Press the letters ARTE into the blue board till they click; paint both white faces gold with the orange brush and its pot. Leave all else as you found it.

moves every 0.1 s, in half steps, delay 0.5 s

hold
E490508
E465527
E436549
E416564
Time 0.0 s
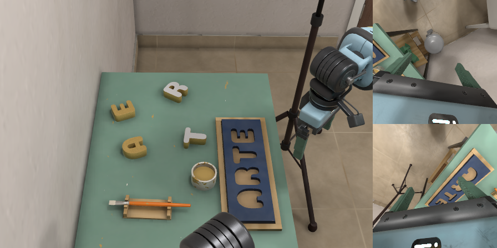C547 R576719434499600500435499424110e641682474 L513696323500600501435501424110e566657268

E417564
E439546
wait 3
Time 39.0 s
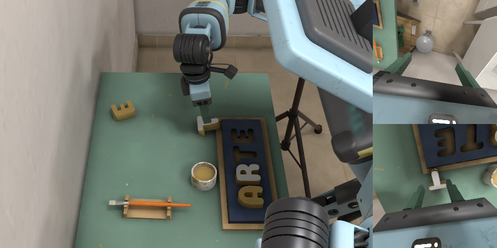C547 R517740476520598499506498400054e537693547 L532675314500600500503500400110e604645303

R502514498
R504524496500500498500
R506530496500500496479
R506532496
R506530496502500500482
R506522498
R504514500e500500500
R500506500
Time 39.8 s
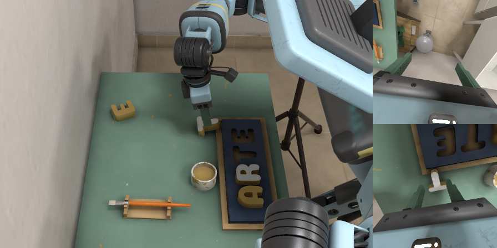C547 R518744475520598499506498400053e537696546 L532675314500600500503500400110e604645303

hold
hold
R500500500500500500485
hold
hold
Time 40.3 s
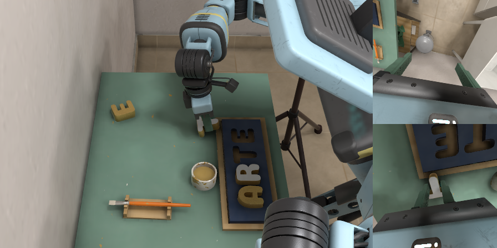C547 R519750474521598500506499400029e537698546 L532676314500600500503500400110e604645303

hold
hold
R500500500500500500495
hold
hold
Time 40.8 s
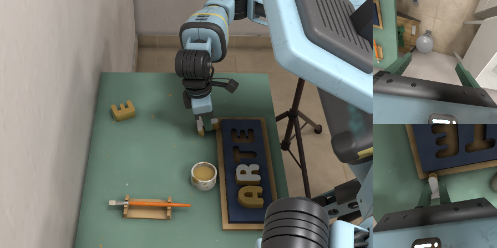C547 R519750474521598500506499400019e537698546 L532675314500600500503500400110e604645303

hold
R500490500
R502480498
R510466488500502502496
R521454478500502506490
R531454463500502510500
R543464449500502512500
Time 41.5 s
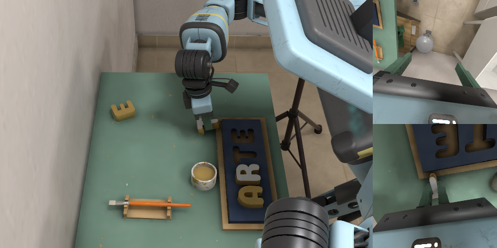C547 R519750474521598500506499400014e537698546 L532675314500600500503500400110e604645303

R535482463500502510503
R514494484
hold
hold
R500500500500500500500
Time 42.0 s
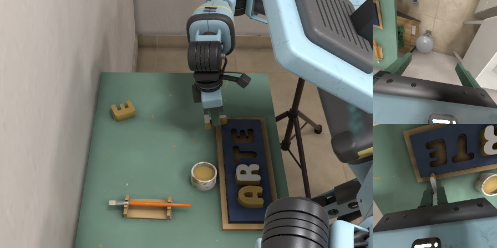C547 R526739467514599500504499400009e534692542 L532675314500600500503500400110e604645303

hold
hold
hold
hold
hold
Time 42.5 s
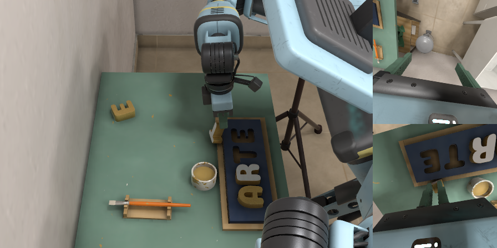C547 R528738465512599499504499400014e533692541 L532675314500600500503500400110e604645303

R502502500500500500497
R504502500500500500509
R508504500500500502490
R514506500
R518508502500500502500
R520510500500498504500
R522512501500498504503
R522514499500500502500
R520516498500500504500
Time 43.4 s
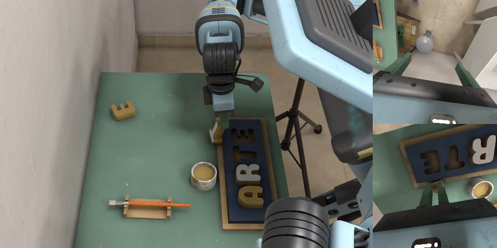C547 R529738465511599499504499400014e534692541 L532675314500600500503500400110e604645303

R522514501500498504500
R522514501500498504500
R518516500500500506500
R516516500500500506500
R514516500502498504500
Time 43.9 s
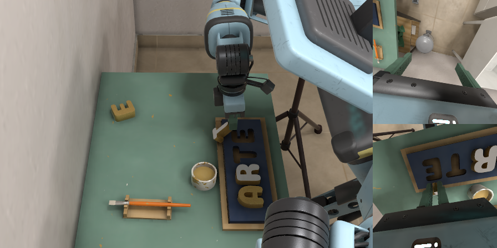C547 R535740465508600500504499400013e534693542 L532676314500600500503500400110e604645303

R510514500502498504500
R508514500
R506512500500500502500
hold
R500502500
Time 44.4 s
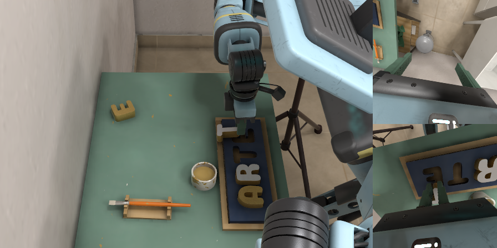C547 R540744465503600500506499400014e534695542 L532675314500600500503500400110e604645303

hold
hold
hold
R500500500500500500523
hold
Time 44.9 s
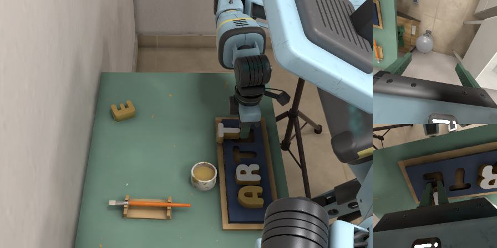C547 R542747465500600500506500400013e534696542 L532675314500600500503500400110e604645303

hold
hold
R498500500
R492500500
R484500500500502500500
R474498499500504500500
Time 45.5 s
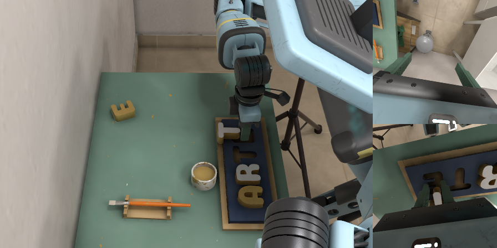C547 R542747465500600500506500400036e534696542 L532675314500600500503500400110e604645303

R468498499500504502500e500492502
R466500499500504502500e500492500
R472500499500504500500
R482500500
R490500500500502500500
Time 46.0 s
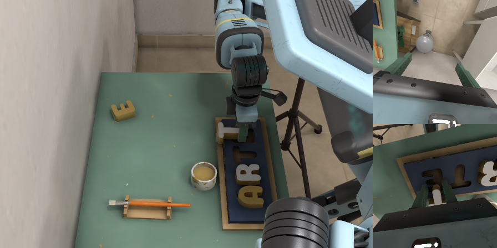C547 R539747465500600500505500400036e534696542 L532675314500600500503500400110e604645303

hold
hold
R500500498500500500477
hold
R500500500
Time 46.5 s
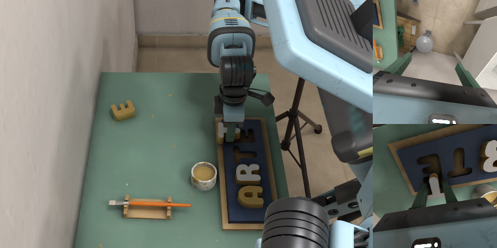C547 R532747465500600500502500400036e534695542 L532675314500600500503500400110e604645303

hold
hold
R500500500500500500495
hold
hold
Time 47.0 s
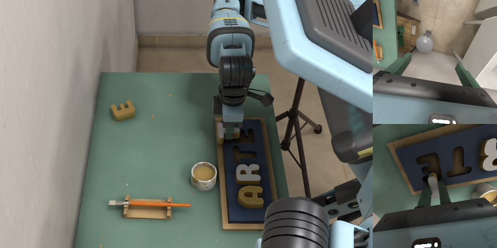C547 R532747465500600500502500400019e534695542 L532676314500600500503500400110e604645303

hold
R500496500
R500492500500500500496
R502486496500500500509
R506484488500500500490
R515488478
R519492470
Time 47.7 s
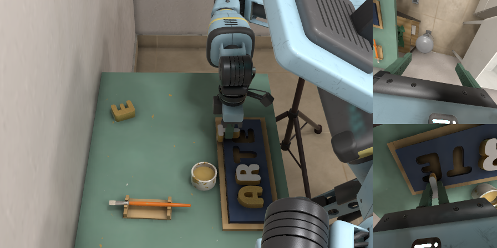C547 R532747465500600500502500400014e534695542 L532675314500600500503500400110e604645303

R513494478
R504498492500500500503
hold
R500500500
hold
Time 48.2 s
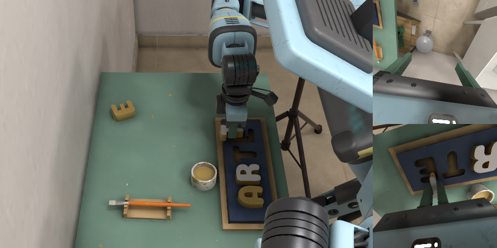C547 R534744461500600500502500400011e532694539 L532675314500600500503500400110e604645303

hold
hold
hold
hold
R500500500500500500518
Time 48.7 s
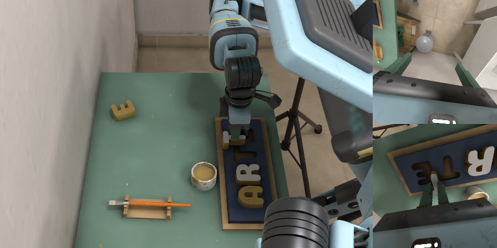C547 R535743459500600500502500400014e531694536 L532675314500600500503500400110e604645303

hold
hold
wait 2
R500504500
R500506500
R498510500
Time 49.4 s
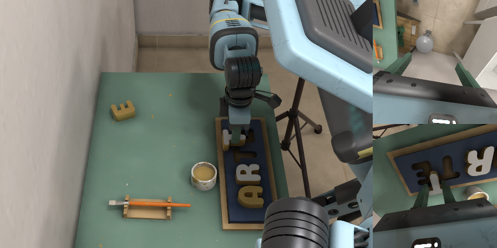C547 R535743459500600500502500400032e531694536 L532675314500600500503500400110e604645303

R498514498
R500514498
R500512500
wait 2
R500500498500500500484
hold
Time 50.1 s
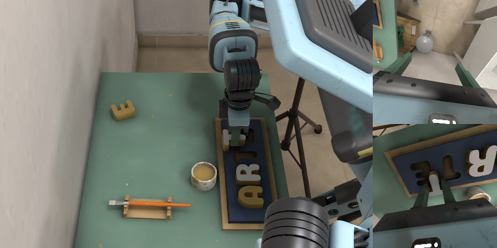C547 R535745459500600500502500400032e531695536 L532675314500600500503500400110e604645303

R500500500
hold
hold
R500500500500500500496
hold
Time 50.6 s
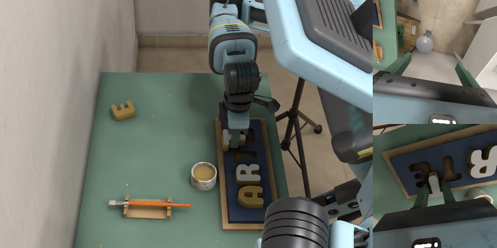C547 R535747459500600500502500400031e531696536 L532675314500600500503500400110e604645303

hold
hold
hold
hold
hold
hold
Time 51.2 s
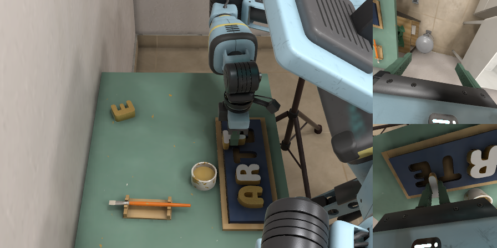C547 R535747459500600500502500400015e531696536 L532675314500600500503500400110e604645303

R500496500
R500494500
hold
hold
hold
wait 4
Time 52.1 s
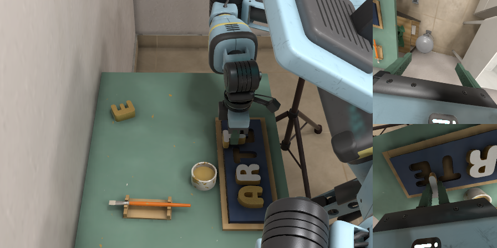C547 R535746459500600500502500400015e531695536 L532675314500600500503500400110e604645303

R500496500
R502492498
R504488492
R510488486
R517492478
R521496470
R521498468
R519500472498502500500
R514500480
R510500488
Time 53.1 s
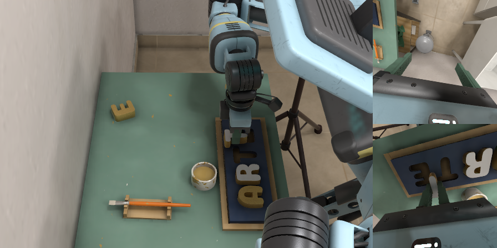C547 R536744457500600501502501400015e529694532 L532675314500600500503500400110e604645303

R504500494
hold
hold
R500502500
R500504500
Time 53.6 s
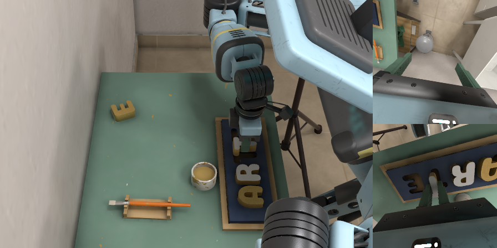C547 R541744450500600500501500400015e526694526 L532675314500600500503500400110e604645303

R498506500
R498510500
R498514500500502500500
R500514502
R500514502
R500512500
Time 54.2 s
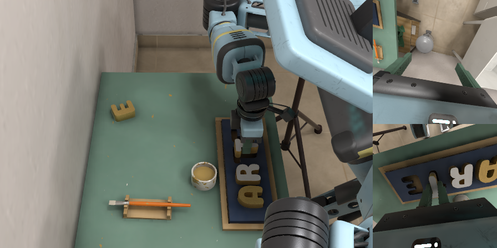C547 R542744449500600500501500400015e526695525 L532675314500600500503500400110e604645303

R500508500
R500506500500500500513
hold
hold
hold
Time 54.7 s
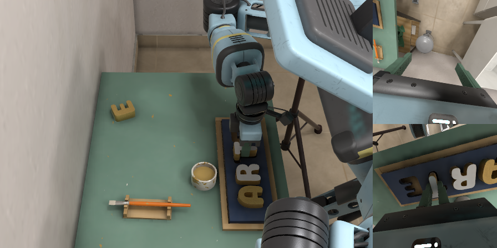C547 R541748450500600500500500400015e526697526 L532675314500600500503500400110e604645303

hold
hold
R500494500
R500486500
R498480498
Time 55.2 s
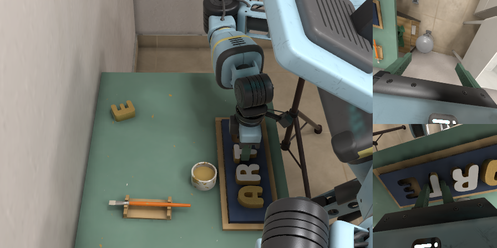C547 R541749450500600500500500400028e526698526 L532675314500600500503500400110e604645303

R494480498
R492484500
R492492500500500500495
R494502498
R496510498500500500480
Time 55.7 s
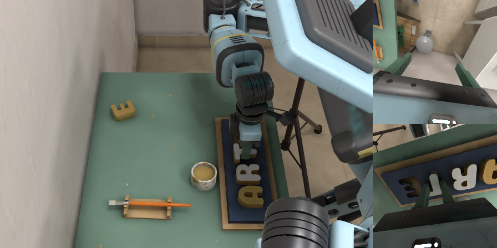C547 R541746449500600500500500400028e526696525 L532675314500600500503500400110e604645303

R500514500
R500514500
R500510500
R500510500
hold
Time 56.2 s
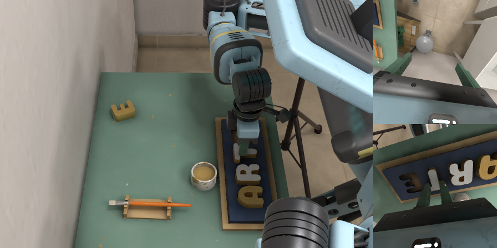C547 R539745449500600500500500400016e526695525 L532675314500600500503500400110e604645303

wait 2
R500512500
R500514500
R500516500
hold
R500518500
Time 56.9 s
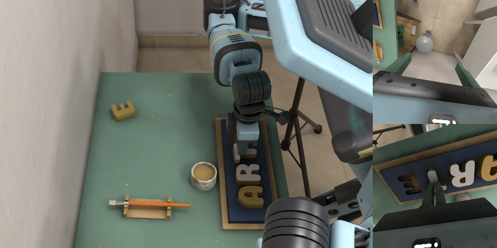C547 R539746449500600500500500400006e526697525 L532675314500600500503500400110e604645303

hold
hold
hold
R500520500
R500522500
Re500504500
R500524500
R500526500
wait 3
R500528500
R500530500
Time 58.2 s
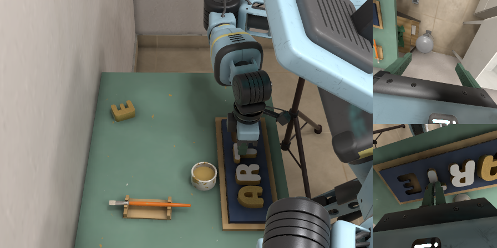C547 R539746449499600500500500400006e526696525 L532675314500600500503500400110e604645303

hold
R500532500
hold
R500534500
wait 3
R500536500
hold
R500538500
R500540500
hold
hold
R500536500
R500530500
R500518500
R502506500
R504498500
R506490500500498500509
R506488500
R506496498500500500515
R506504498500500500500
